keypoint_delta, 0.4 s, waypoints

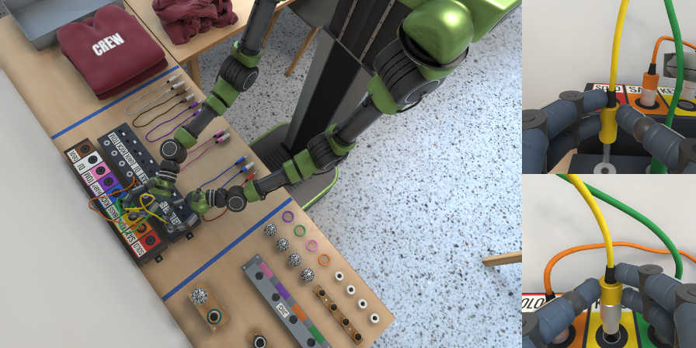R -319 1118 280, -76 15 -63, -64 -8 76, 10, tips 0 -14 145, 12 12 146, -12 15 147. L -196 1150 248, -77 3 -64, -63 4 77, 7, tips 0 13 144, 12 -10 146, -12 -12 146. Base. Camera 2020, 9 93 35, 100 -9 0

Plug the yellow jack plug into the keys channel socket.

R502505500494501508506503492t500520490i500486494m500482492 L500508500504500495496500505t500483493i500516493m500518492 B500499500
